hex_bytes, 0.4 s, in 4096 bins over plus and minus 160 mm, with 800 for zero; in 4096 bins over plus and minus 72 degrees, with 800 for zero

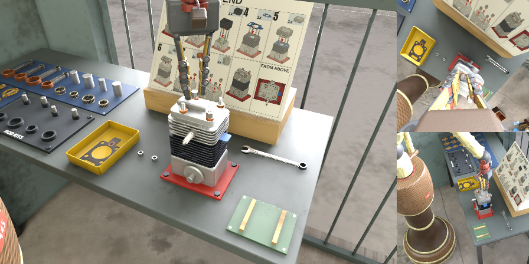R -13 316 557, 0 100 0, 98 0 18, 20. Camera 542, -1 62 78, 100 1 0

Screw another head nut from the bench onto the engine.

7F88057FA7F8805278D8F
